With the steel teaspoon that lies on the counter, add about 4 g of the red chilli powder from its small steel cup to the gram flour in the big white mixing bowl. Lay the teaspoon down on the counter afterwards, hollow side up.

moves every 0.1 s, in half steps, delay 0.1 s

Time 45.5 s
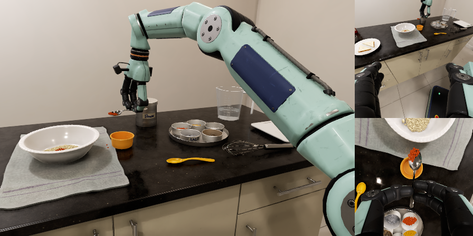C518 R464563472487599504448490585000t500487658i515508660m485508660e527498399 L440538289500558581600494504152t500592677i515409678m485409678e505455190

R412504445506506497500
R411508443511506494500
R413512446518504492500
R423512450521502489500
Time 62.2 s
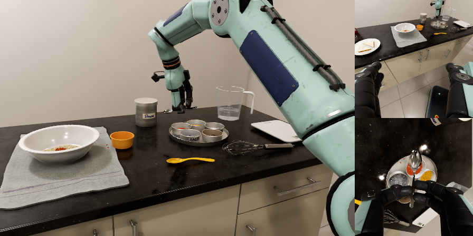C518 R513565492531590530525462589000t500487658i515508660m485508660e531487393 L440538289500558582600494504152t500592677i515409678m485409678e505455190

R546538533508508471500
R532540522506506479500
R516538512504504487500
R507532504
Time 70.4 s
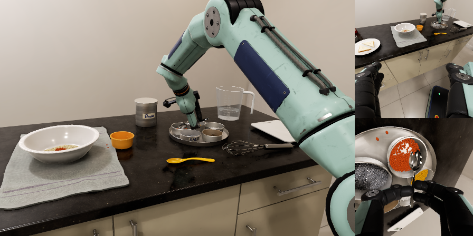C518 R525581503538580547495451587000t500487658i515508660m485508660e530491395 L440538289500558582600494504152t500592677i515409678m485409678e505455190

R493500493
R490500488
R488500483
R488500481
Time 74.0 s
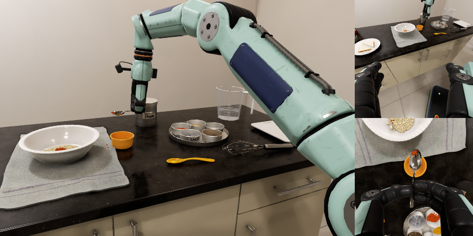C518 R469563468490599498483500598000t500487658i515508660m485508660e526496397 L440538289500558581600494504152t500592677i515409678m485409678e505455190

R404504456510480498500
R404508456515480495500
R407510456520480491500
R415508459521480489500
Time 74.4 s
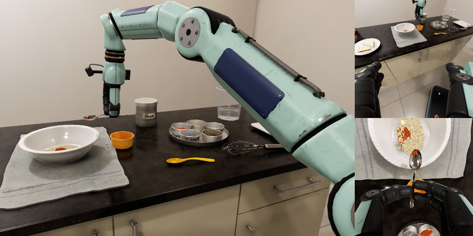C518 R448564459491600504467493594000t500487658i515508660m485508660e515499391 L440538290500558581600494505152t500592677i515409678m485409678e505455190

R427510464521482489500
R444508475518486490500
R461506483513490493500
R478504491
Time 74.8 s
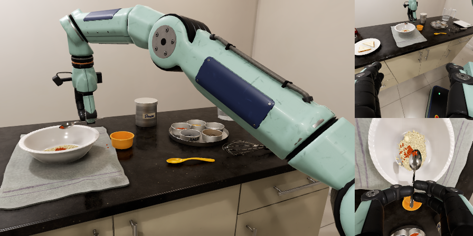C518 R433566452498598517455484588000t500487658i515508660m485508660e502504383 L440538289500558581600494504152t500592677i515409678m485409678e505455190

R494502497503500500500
hold
hold
R500498500
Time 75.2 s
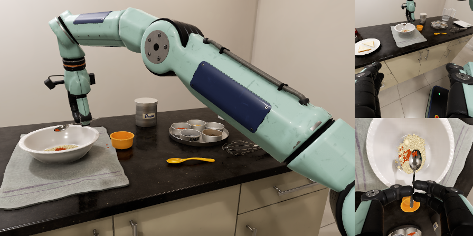C518 R430566451499598520453482586000t500487658i515508660m485508660e500505382 L440538289500558582600494504152t500592677i515409678m485409678e505455190

hold
hold
hold
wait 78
R499496499507498496500
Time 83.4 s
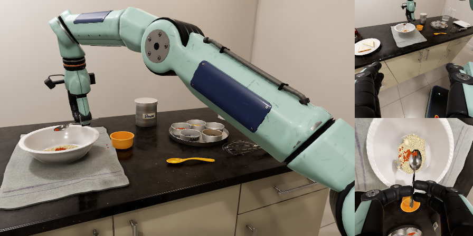C518 R430566451499598520453482586000t500487658i515508660m485508660e501505382 L440538289500558582600494504152t500592677i515409678m485409678e505455190

R497494497515496490500
R494490495522496485500
R494490495526494481500
R491490495529492478500
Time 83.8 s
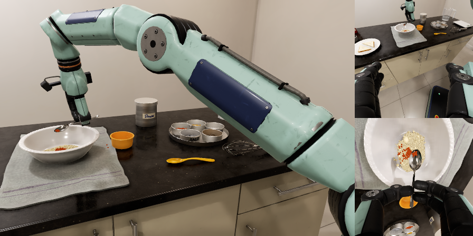C518 R430565451506595532449475583000t500487658i515508660m485508660e497502376 L440538289500558582600494504152t500592677i515409678m485409678e505455190

R491490495529492478500
R490488493530490479500
R490490493530488479500e476494461
R490490490529488478500e476500461
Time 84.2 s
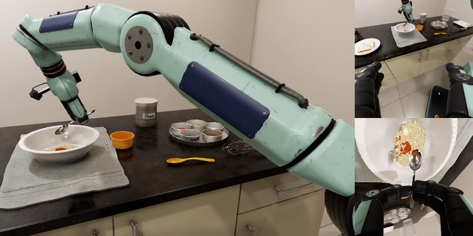C518 R428563450516586549441468574000t500487658i515508660m485508660e493502369 L440538289500558581600494504152t500592677i515409678m485409678e505455190

R488492492528488477500e475508460
R487492490528488477500e473510458
R487494490528486477500
R486494492528484477500
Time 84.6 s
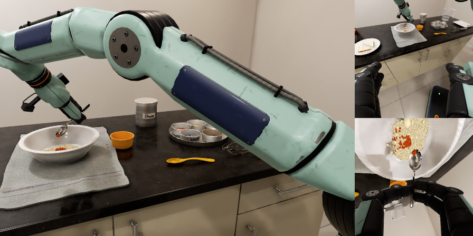C518 R426560449523571567429466561000t500487658i515508660m485508660e488503361 L440538289500558581600494504152t500592677i515409678m485409678e505455190

R486496492526484475500
R486496492523484475500
R486498489523484475500
R486498489523482475500
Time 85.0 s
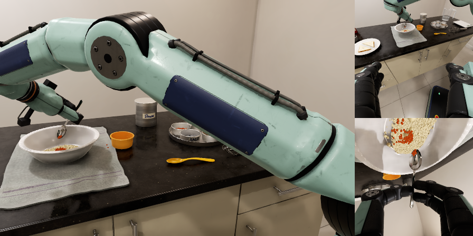C518 R423559448525552581417469546000t500487658i515508660m485508660e483504352 L440538289500558581600494504152t500592677i515409678m485409678e505455190

R487500490520482475500
R491500495512490484500
R500498500504496496500
R519492515496500507500
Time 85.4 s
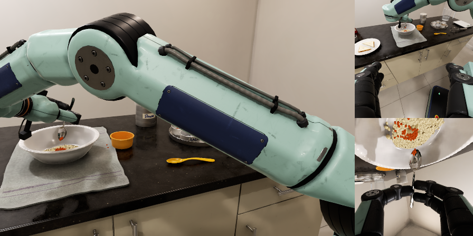C518 R421558446523537590408478532000t500487658i515508660m485508660e481506346 L440538289500558582600494504152t500592677i515409678m485409678e505455190

R542484528490502513500
R564474543482504519500
R575470554475504521500
R583470561471502522500
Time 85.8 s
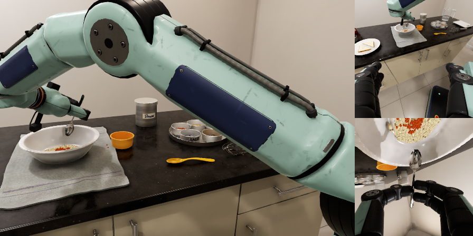C518 R430555453520546586411472536000t500487658i515508660m485508660e492492353 L440538289500558582600494504152t500592677i515409678m485409678e505455190

R583476564468500522500
R581486563467500521500
R580496564465500519500
R577504564465500517500
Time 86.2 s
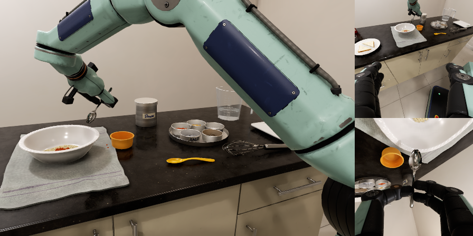C518 R445551464513564575415468542000t500487658i515508660m485508660e506481363 L440538289500558582600494504152t500592677i515409678m485409678e505455190

R576508563464498515500
R571512561462496514500
R571514561462496511500
R568516562462494508500
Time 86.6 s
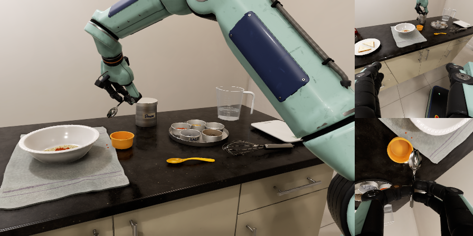C518 R461553477504583556418470550000t500487658i515508660m485508660e521480378 L440538289500558582600494504152t500592677i515409678m485409678e505455190

R568518562463492507500
R573518566471486508500
R579520568482480510500t500502499i500497497m500498499
R581520565498474511500
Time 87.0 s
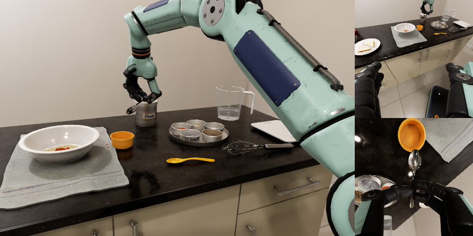C518 R475557490497594534417479551000t500487658i515508660m485508660e529490393 L440538289500558582600494504152t500592677i515409678m485409678e505455190

R577518561509470514500
R571516556516470515500
R567520552520470516500
R562528548519470518500
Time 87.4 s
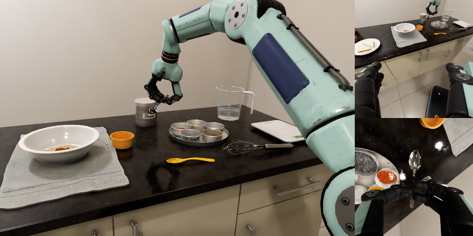C518 R491561503482592535410470532000t500487658i515508659m485508660e544490400 L440538289500558582600494504152t500592677i515409678m485409678e505455190

R562532545517472516500
R556538542516474515500
R548544537513476512500
R533544526509484511500
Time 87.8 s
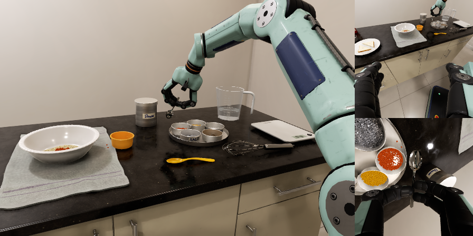C518 R504567513464584540410457509000t500487658i515508659m485508660e561491404 L440538289500558582600494504152t500592677i515409678m485409678e505455190

R520540514506490508500
R507536504
R501534501
R500530500
